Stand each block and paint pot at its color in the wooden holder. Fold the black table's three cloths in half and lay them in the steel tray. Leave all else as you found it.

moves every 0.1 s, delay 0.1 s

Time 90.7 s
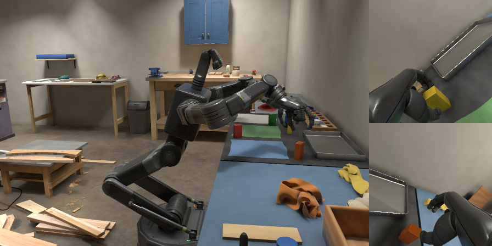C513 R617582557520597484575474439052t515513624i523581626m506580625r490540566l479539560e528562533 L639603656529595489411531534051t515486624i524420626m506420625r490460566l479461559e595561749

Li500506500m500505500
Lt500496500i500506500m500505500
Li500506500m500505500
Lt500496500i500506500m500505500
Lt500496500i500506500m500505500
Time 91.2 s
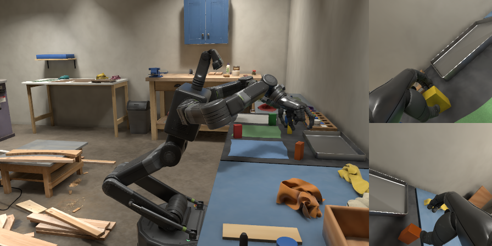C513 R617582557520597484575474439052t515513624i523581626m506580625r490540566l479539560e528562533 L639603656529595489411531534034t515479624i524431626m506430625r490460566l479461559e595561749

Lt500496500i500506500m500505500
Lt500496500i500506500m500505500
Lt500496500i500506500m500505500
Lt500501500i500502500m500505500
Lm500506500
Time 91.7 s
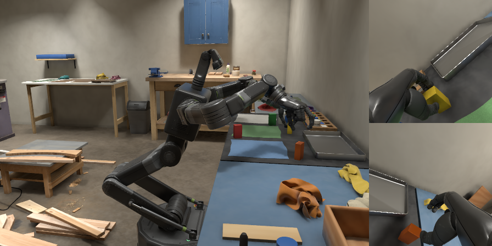C513 R617582557520597484575474439052t515513624i523581626m506580625r490540566l479539560e528562533 L639603656529595489411531534023t515475625i524438626m506437626r490460566l479461559e595561749

Lt500491498i499506498m500503498
Lt501481496i498510497m500505497r500500497l500499498
Lt502475493i498512496m500507496l501500497
Lr500500497l501499497
Li498513496m499510496r500500497l501499498
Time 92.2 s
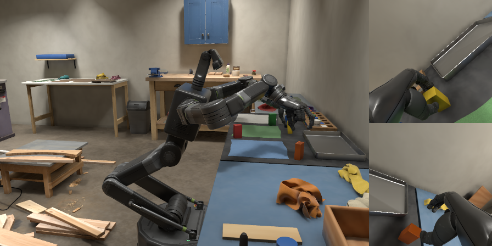C513 R617582557520597484575474439052t515513624i523581626m506580625r490540566l479539560e528562533 L639603656529595489411530534019t515474624i524440626m507439625r490460563l479461557e595561749

Lr500500497l500500498
Lr500500497l500500498
hold
Lt503477493m500509496r500499497l500499498
hold
hold
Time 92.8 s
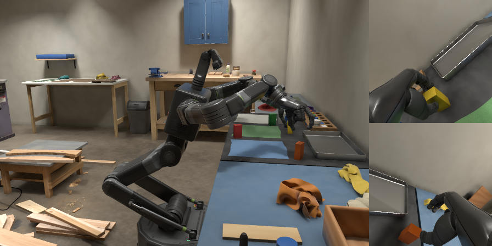C513 R617582557520597484575474439052t515513624i523581626m506580625r490540566l479539560e528562533 L639603656529595489411531534019t515474624i524440626m506439625r490459558l479459553e595561749

L500492501501500500500r499499498l500499498
L501483501501500501500
L502469500501500503500
L502460500502500505500t504477493r500498499
L506454503502500505500e495475493
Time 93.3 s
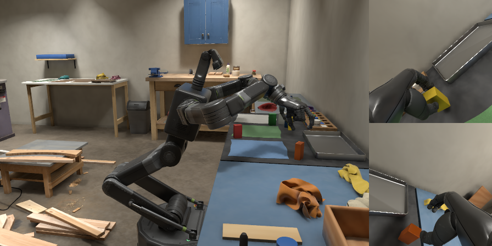C513 R617582557520597484575474439052t515513624i523581626m506580625r490540566l479539560e528562533 L640594656525596491410527534019t515474624i524440626m507439625r490458556l478458551e595556748

R499499501 L512457509503499505500
L523471519502498503500
L531486528501497502500
L537497534499496500500
L537499535499496500500e497507513
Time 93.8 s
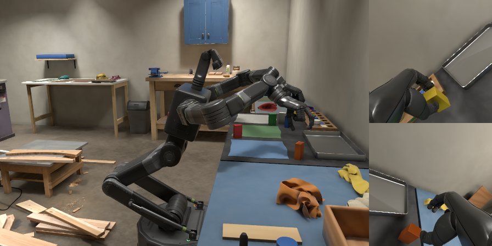C513 R617582556520597484575474439052t515513624i523581626m506580625r490540566l479539560e528562533 L649582663520598494408521532019t515474624i524440626m507439625r490457555l478458551e593551748

L537500535
L536499535500497499500
L537500535500496499500
L537500534500496499500
L537500534500496500500
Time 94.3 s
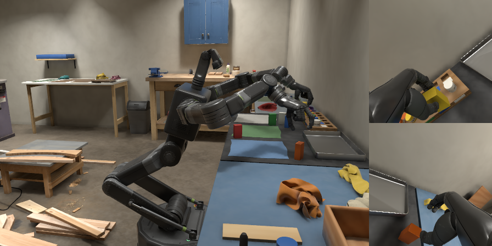C513 R617582557520597484575474439052t515513624i523581626m506580625r490540566l479539560e528562533 L669583681521598495406521526019t515474624i524440626m507439625r490457555l478458551e592556754

L536499535500497500500e501504500
L536499535500497499500e503504497
L536499534500496499500e504504494
L537500534500496499500e506505490
L537500534500496500500
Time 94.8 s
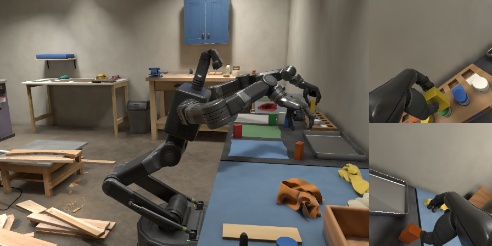C513 R617582557520597484575474439052t515513624i523581626m506580625r490540566l479539560e528562533 L685583695521598496405521521019t515474624i524440626m507439625r490457555l478458551e592557754

L537499534500497499500
L534501533500497499500
L528509527500497499500
L520517519
L510520510
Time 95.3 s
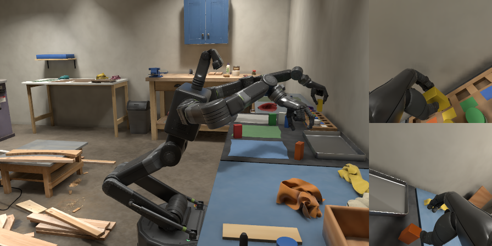C513 R617582557520597484575474439052t515513624i523581626m506580625r490540566l479539560e528562533 L701585710521598497404521517019t515474624i524440626m507439625r490457555l478458551e596560747

L504515505
L500507502
hold
hold
hold
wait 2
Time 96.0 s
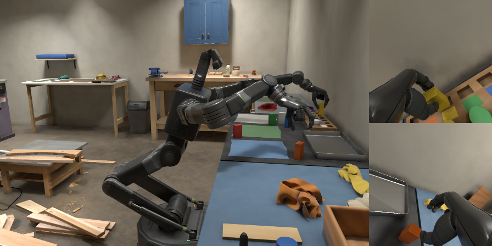C513 R617582557520597484575474439052t515513624i523581626m506580625r490540566l479539560e528562532 L703591712522598497404522516019t515474624i524440626m507439625r490457555l478458551e597563746

L498499499
hold
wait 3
L500501501
L502502501499500500500t505477493m499508497
L504503500498500500500
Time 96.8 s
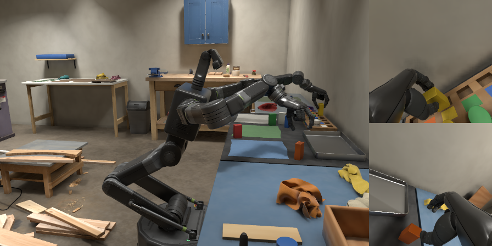C513 R617582557520597484575474439052t515513624i523581626m506580625r490540566l479539560e528562533 L703591711522598497404522516019t515474624i524440626m507439625r490457555l478458551e597564746

L504503500
L504503500498500500500
L503503501
L502502500
L500502500t502476493
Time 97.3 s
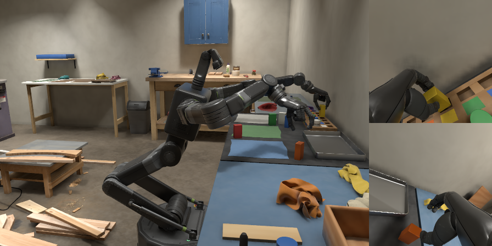C513 R617582557520597484575474439052t515513624i523581626m506580625r490540566l479539560e528562533 L705593711521598495404522516019t517474624i524440626m506440625r490457555l478458551e598565743

L499503500
L499504501
L499505501
L499504501
L498504500
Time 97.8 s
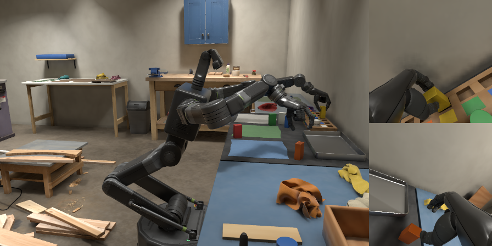C513 R617582557520597484575474439052t515513624i523581626m506580625r490540566l479539560e528562533 L706595711521598495404522516019t516474625i524440626m506440625r490457555l478458551e598566743

L498503501
L498504500
L499504501
L499504500
L498504501
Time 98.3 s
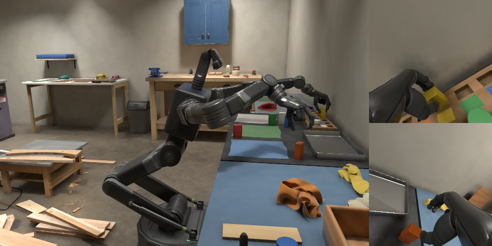C513 R617582557520597484575474439052t515513624i523581626m506580625r490540566l479539560e528562533 L706598711521598495404522516019t516474625i524440626m506440625r490457555l478458551e598567743

L498504501
L498504501
L499504501
L498504500
L498505501
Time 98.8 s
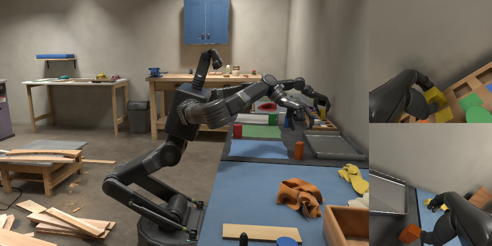C513 R617582557520597484575474439052t515513624i523581626m506580625r490540566l479539560e528562533 L706600711522598495404522516019t516474625i524440626m506440625r490457555l478458551e598569744

L498507501500501501500
L499499501500500500500
L499499501500500501500
Lt502478493i497514495
hold
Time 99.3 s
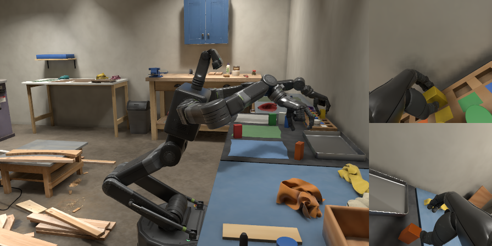C513 R617583557520597484575474439052t515513624i523581626m506580625r490540566l479539560e528562533 L706600711521598495404522516019t516473624i524440626m506439625r490457555l478458551e598569744

hold
hold
Lt501484496i499510497m500505498
Lt500495499i500503499m500502499
Lt500501500i500499500m500499500
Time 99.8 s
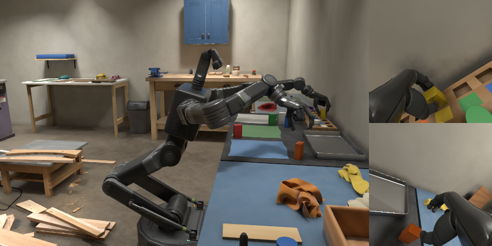C513 R617582557520597484575474439052t515513624i523581626m506580625r490540566l479539560e528562533 L705600711521598494404522516019t516474625i524439626m506439626r490457555l478458551e598569744

Lt500501500i499499500m500499500
Lt500502500i499498500m500498500
Lt500502500i500498500m500498500
Lt500505500i500493500m500493500r500501502l500501501
Li500491499m500493500r500502504l500501504
Lt500501500i500494499r500503505l500501503
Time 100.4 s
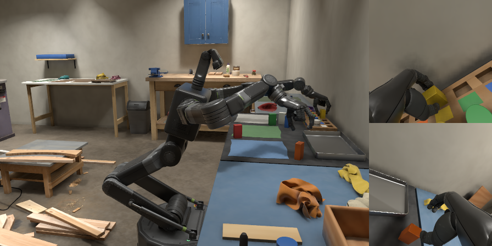C513 R617582557520597484575474439052t515513624i523581626m506580625r490540566l479539560e528562533 L706600711521598494404521516028t516477625i523435627m506434626r490457556l478459551e598569744

Lt500498500r500501506l501501505
L498498500l500500503
L497497500r500499503l500500503
L496493501r500500502
L496485501t499500500r500500502
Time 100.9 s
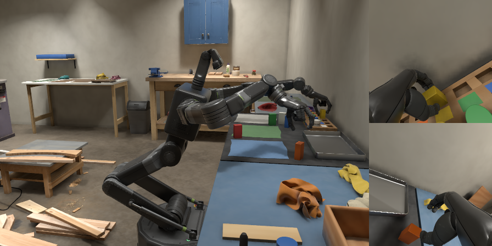C513 R617582557520597484575474439052t515513624i523581626m506580625r490540566l479539560e528562533 L705600711521598494404522516034t516478625i523429626m506429626r490459563l478460557e598569744

L497477501l501500501
L498471500r500501501
L498471500
L499480500l500501501
hold
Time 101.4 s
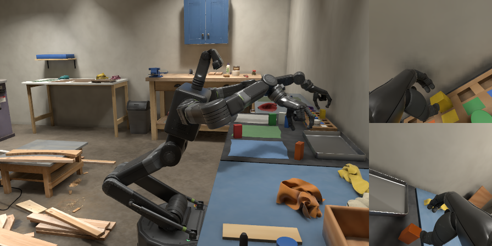C513 R617582557520597484575474439052t515513624i523581626m506580625r490540566l479539560e528562533 L705589711521598494404521516034t515478625i523429626m506429626r490460566l479460559e598564742

hold
hold
L497499501i500501500
L491498500500502499500t500501500i500499500m500499500
L483496500500505499500t500502500i500498500m500498500
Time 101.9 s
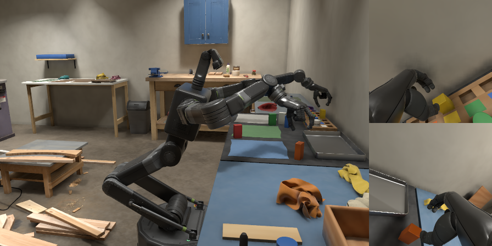C513 R617582557520597484575474439052t515513624i523581626m506580625r490540566l479539560e528562533 L704588711521598494404522516033t515478625i523429626m506429626r490460566l478461559e598563742

L470494499500509498500t500503500i500497500m500497500
L460493498500513498500t500502500i500499500e483502543
L455494497500516498500t500503500i500498500m500497500e480503543
L456495496500518499500t500502500m500498500e482505535
L459498495499519499500i500498500e483509530
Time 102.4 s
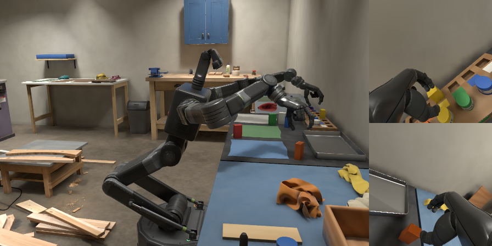C513 R617582557520597484575474439052t515513624i523581626m506580625r490540566l479539560e528562533 L689586710523597491409525533041t515481625i523426626m506425626r490460566l478461559e591564759

L462499495499520500500t500501500m500499500e484509525
L463500496499520500500i500499500
L464499496499520500500t500501500i500499500
L464499496499519500500
L464499495499520500500t500501500i500499500m500499500
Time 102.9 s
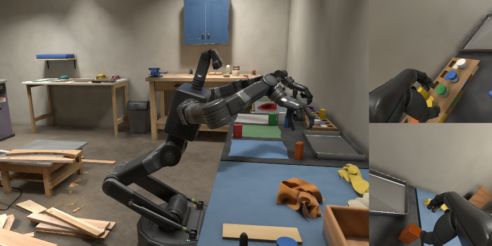C513 R617582557520597484575474439052t515513624i523581626m506580625r490540566l479539560e528562533 L670586707520596483426526561044t515482625i523424626m506424626r490460566l478461559e582569773

L464499495498520500500
L465500495498520500500t500501500i500499500
L465499496499519499500
L465499496499519499500t501501500i500499500m500499500e491504509
L464499496499520500500
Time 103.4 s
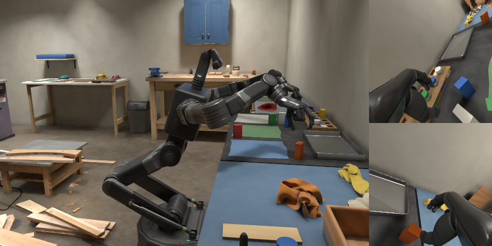C513 R617582557520597484575474439052t515513624i523581626m506580625r490540566l479539560e528562533 L654586704515596476449528581046t515483625i523423626m506423626r490460566l478461559e577573779

L465500496499520500500t500502500i500499500
L465500495499519500500
L465500495499519500500i500499500m500499500
L465499495499519500500
L466502495499519500500
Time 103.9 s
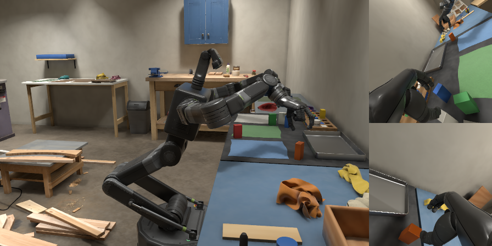C513 R617582557520597484575474439052t515513624i523581626m506580625r490540566l479539560e528562533 L637586702507595471477530593049t515485625i523421626m506421626r490460566l478461559e573575782

L470512496499517500500
L475524497499514500500e493509506
L484533498499508500500e493510506
L492535499e494510505
L498528500500501500500
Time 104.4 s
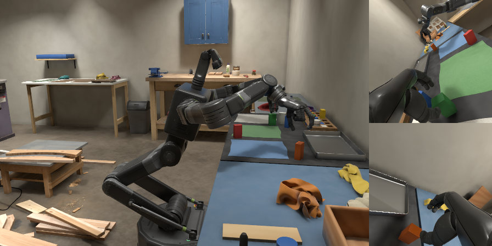C513 R617582557520597484575474439052t515513624i523581626m506580625r490540566l479539560e528562533 L627596700502595469495531595049t515485625i523421626m506421626r490460566l478461559e571579784

L500518500
L500508500
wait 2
L499499500
hold
Lt500494500i500505500m500506500
hold
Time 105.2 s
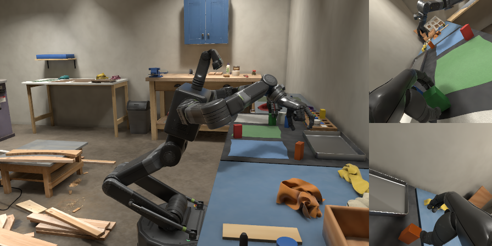C513 R617582557520597484575474439052t515513624i523581626m506580625r490540566l479539560e528562533 L627603700502595469495531595049t515485625i523421626m506422626r490460566l478461559e570581785

Lt500495500i500505500m500506500
Lt500495500i500506500m500506500
Lt500495500i500506500m500506500
Lt500495500i500506500m500506500
Lt500495500i500506500m500506500
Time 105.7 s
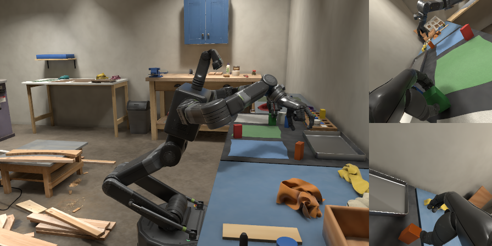C513 R617582557520597484575474439052t515513624i523581626m506580625r490540566l479539560e528562533 L627603700502595469495531595031t515477625i524430626m506431626r490460566l478461559e570581785

Lt500495500i500506500m500506500
Lt500494500i500506500
Lt500497499i500502499
Lt501489497i499504498m500506497r500500499l501500499
Lt502481494i499508497m499509495r500500497l501500497
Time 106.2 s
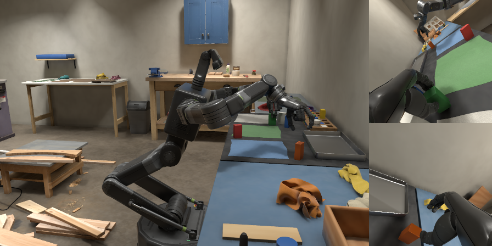C513 R617582557520597484575474439052t515513624i523581626m506580625r490540566l479539560e528562533 L627602700502595469495531595022t515474625i524437626m507437627r490460566l478461559e570581785

Lt502476492i499510497m499511495
Lr500500497l501500497
Li498511497r500500497
Lr500500497l500500498
Lr500500497l500500498
hold
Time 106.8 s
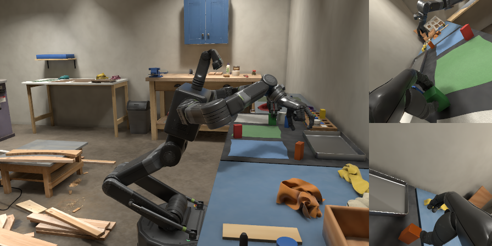C513 R617582557520597484575474439052t515513624i523581626m506580625r490540566l479539560e528562533 L627603700502595469495531595019t515472624i523437625m506438625r490460560l479461554e570581785

Lr500499497l500499498
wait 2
L499492500r499499499l500499499
L499483501
L499469500
L500461500t501478493r500498499l500499499
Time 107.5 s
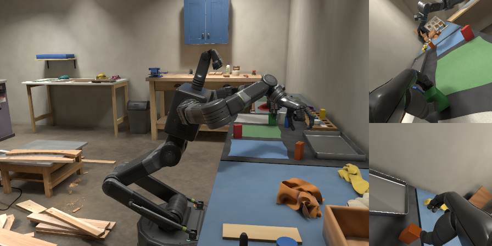C513 R617582557520597484575474439052t515513624i523581626m506580625r490540566l479539560e528562533 L627599700502595469495531595019t515472624i523437625m506438625r490459557l478459552e570580785

L503455499500498500500
L508457500500495500500e509483492
L518469499500490501500
L527485498501485501500
L533497497501482501500
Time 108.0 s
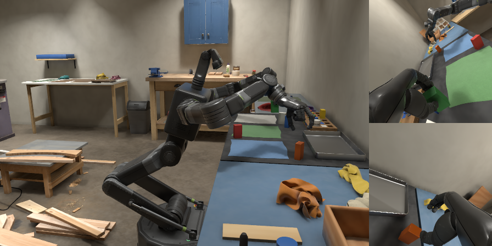C513 R617582557520597484575474439052t515513624i523581626m506580625r490540566l479539560e528562533 L631582700503595469489531594019t515472624i523437625m506438625r490457556l478458551e574574782

L535499496501481500500
L535499497501481500500
L535499496501481500500
L535500497501481500500e510492489
L535500496500481500500e512491487
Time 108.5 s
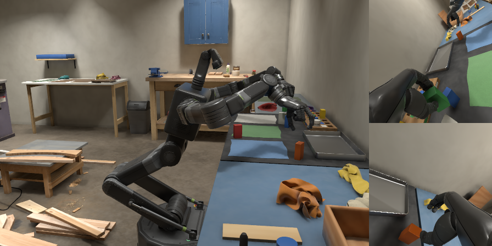C513 R617582557520597484575474439052t515513624i523581626m506580625r490540566l479539560e528562533 L647582699510596473461529588019t515472624i523437625m506438625r490457556l478458551e579572777

L535499497501481500500e510491487
L535499496501481500500e512492484
L535499496501481500500e513491482
L535500496501481500500
L535500497501481500500
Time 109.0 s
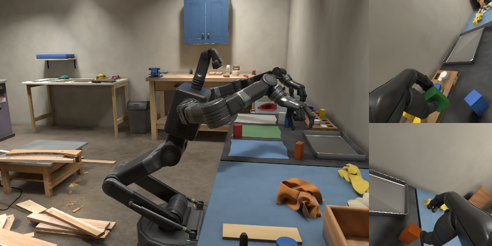C513 R617582557520597484575474439052t515513624i523581626m506580625r490540566l479539560e528562533 L665582697516596478436527572019t515472624i523437625m506438625r490457556l478458551e584568770

L535500497501481500500
L535500497501481500500
L535499496501481500500
L535499496501481500500
L535500496501481500500e515489465
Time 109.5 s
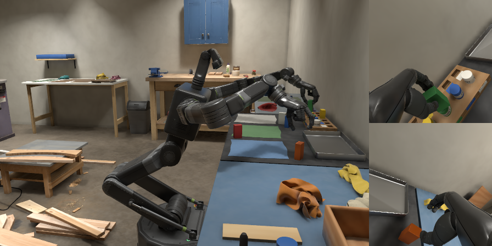C513 R617582557520597484575474439052t515513624i523581626m506580625r490540566l479539560e528562533 L684583696521597486416525547019t515472624i523437625m506438625r490457556l478458551e592563756

L535501496501481500500e515490461
L534504497501482500500e515494458
L527514497501487500500e512502465
L518523498501492500500
L509524500500496500500
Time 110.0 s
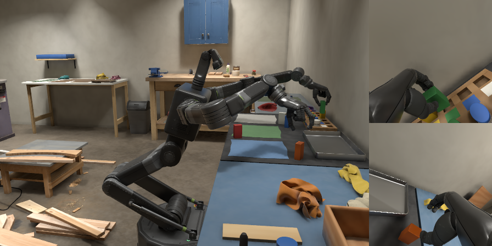C513 R617582557520597484575474439052t515513624i523581626m506580625r490540566l479539560e528562533 L699586694523597493406524524019t515472624i523437625m506438625r490457556l478458551e598562741

L503518501
L500508501
hold
hold
hold
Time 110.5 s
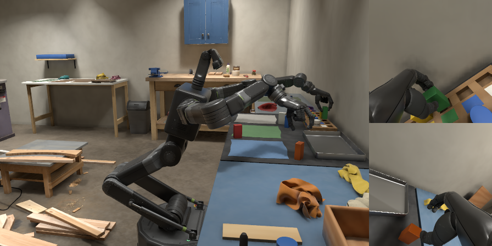C513 R617582557520597484575474439052t515513624i523581626m506580625r490540566l479539560e528562533 L701592694523597494405524522019t515472624i523437625m506438625r490457556l478458551e599564741

L500499501500500499500
L501501501499499499500
L501502501499498499500
L500503501
L499503500
L498503500
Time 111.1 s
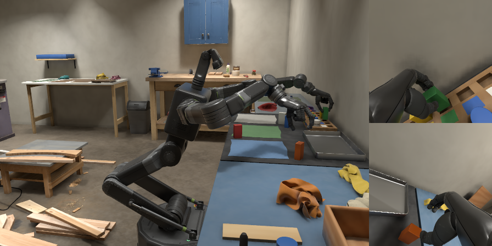C513 R617582557520597484575474439052t515513624i523581626m506580625r490540566l479539560e528562532 L702593694524597493405525520019t515472624i523437625m506438625r490457556l478458551e599565741

L498504501
L499504501
L499504501
L499504501
L499504501
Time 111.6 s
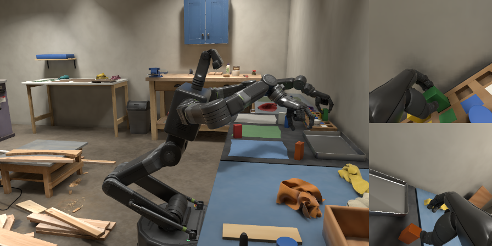C513 R617582557520597484575474439052t515513624i523581626m506580625r490540566l479539560e528562533 L702596694524597493405525520019t515472624i523437625m506438625r490457556l478458551e599566741

L499504501
L499504501
L498504501
L499504501
L499504501
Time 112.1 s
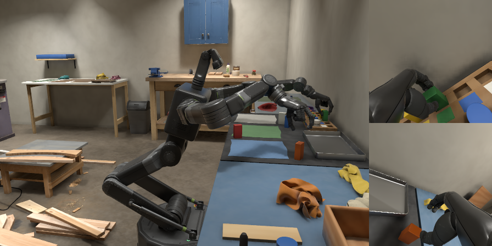C513 R617582557520597484575474439052t515513624i523581626m506580625r490540566l479539560e528562533 L702599694524597493405525520019t515472624i523437625m506438625r490457556l478458551e599567742

L499504500
L498504501
L498504501
L498506501
L499499501500500500500
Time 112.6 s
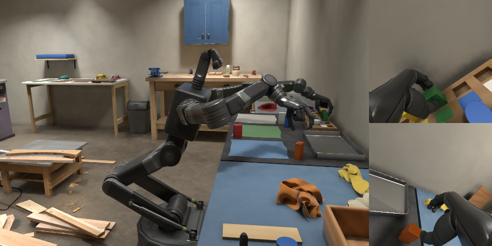C513 R617582557520597484575474439052t515513624i523581626m506580625r490540566l479539560e528562533 L702600694524597493405525520019t515472624i523437625m506437625r490457556l478458551e599568742

hold
hold
hold
hold
hold
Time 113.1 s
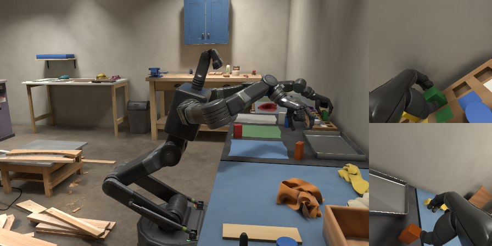C513 R617583557520597484575474439052t515513624i523581626m506580625r490540566l479539560e528562533 L702600694524597493405525520019t514472624i523437625m506437625r490457556l478458551e599568742

Lt503479493m500510496
L499499500t501490497i499505498m500505498
Lt499500500i500499500m499500500
Lt500501500m500499500
Lt500501500i500498500m500498500
Lt500501500i500498500m500498500
Lt500503500i500497500m500497500
Lt500505500i500494500m500494500r500502503l500501501
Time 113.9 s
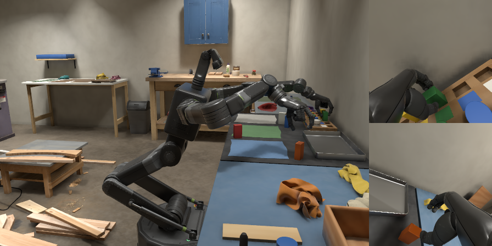C513 R617582557520597484575474439052t515513624i523581626m506580625r490540566l479539560e528562533 L702600694524597493405525520025t514474625i523434625m506435626r490457556l478458551e599568742

Lt501503500r500502506l501502505
Lr500501504l500502504
Lr500500502l501501506
L498498501r500500502
L497497501l501501504
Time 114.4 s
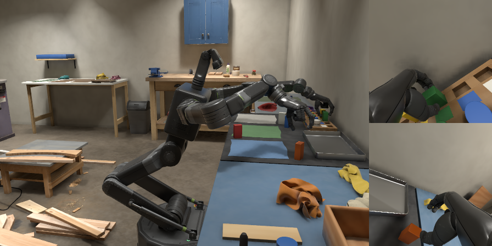C513 R617582557520597484575474439052t515513624i523581626m506580625r490540566l479539560e528562533 L702600694524597493405525520034t515478625i523429625m506429626r490459561l478460556e599568742

L497490501r500500502l500500502
L498481501r500500502l500500501
L499473501r500500502
L498470500r500500502
L498476500
